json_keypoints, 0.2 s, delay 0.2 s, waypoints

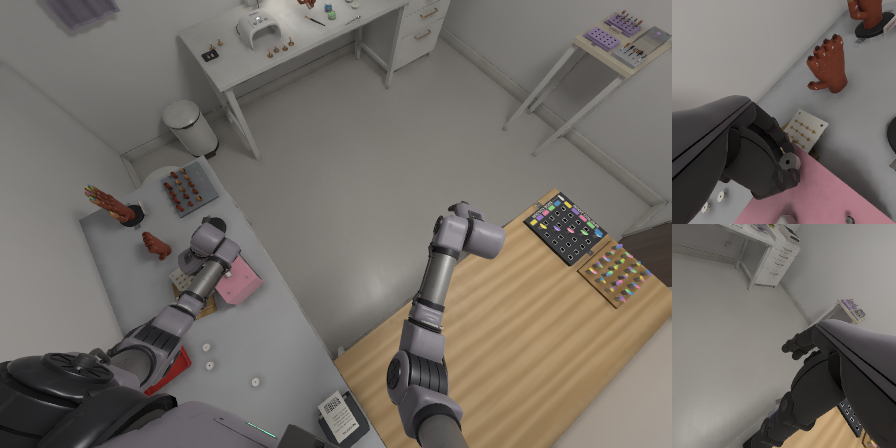R 597 -185 315, 0 0 -100, 100 0 0, 96, tips 15 -12 123, 26 105 124, 5 106 125, -16 106 122, -40 102 103. L 233 536 135, 0 0 -100, 68 -73 0, 16, tips 15 -29 124, 22 -61 125, 5 -58 125, -11 -40 61, -27 -38 56. Base. Camera 212 21 1052, 34 14 -93, 38 -93 0
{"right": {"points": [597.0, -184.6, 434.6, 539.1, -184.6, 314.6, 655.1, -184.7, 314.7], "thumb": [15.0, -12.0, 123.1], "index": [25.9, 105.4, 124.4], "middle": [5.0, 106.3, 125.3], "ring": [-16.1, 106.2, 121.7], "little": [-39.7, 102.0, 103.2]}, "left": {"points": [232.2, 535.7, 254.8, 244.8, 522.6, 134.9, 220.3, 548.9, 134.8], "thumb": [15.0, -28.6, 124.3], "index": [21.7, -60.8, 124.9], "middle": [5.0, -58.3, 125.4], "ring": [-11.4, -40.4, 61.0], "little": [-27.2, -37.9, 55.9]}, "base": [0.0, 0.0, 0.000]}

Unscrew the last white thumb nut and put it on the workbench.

{"right": {"points": [597.2, -184.7, 434.7, 539.2, -184.7, 314.7, 655.2, -184.7, 314.7]}, "left": {"points": [232.5, 536.2, 254.4, 242.6, 533.4, 134.3, 221.5, 538.3, 134.4], "thumb": [15.9, -43.0, 120.3], "index": [21.2, -54.5, 123.2], "middle": [5.0, -50.3, 122.4], "ring": [-11.5, -40.9, 57.3], "little": [-27.2, -38.9, 52.5]}}
